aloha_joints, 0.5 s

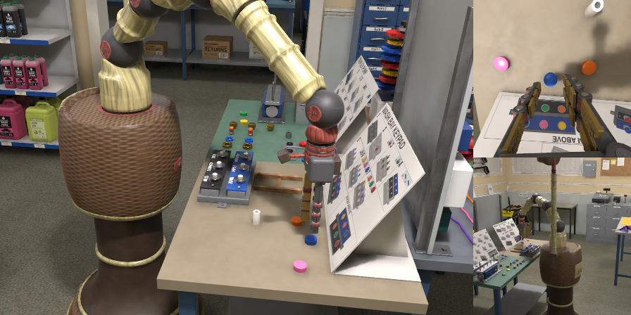R joints 28 44 24 60 0 52 -44, 680 -341 884, 0 1 -100, -28 96 1, 41. Torso joints 243. Base. Camera 736 -1305 1498, -22 87 -43, 97 26 2
[0.487, 0.760, 0.411, 1.055, 0.008, 0.915, -0.772, 0.31, 0.243, 0.000, 0.000, 0.000]

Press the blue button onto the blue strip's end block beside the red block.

[0.488, 0.810, 0.426, 1.035, 0.003, 0.866, -0.769, 0.01, 0.243, 0.000, 0.000, 0.000]
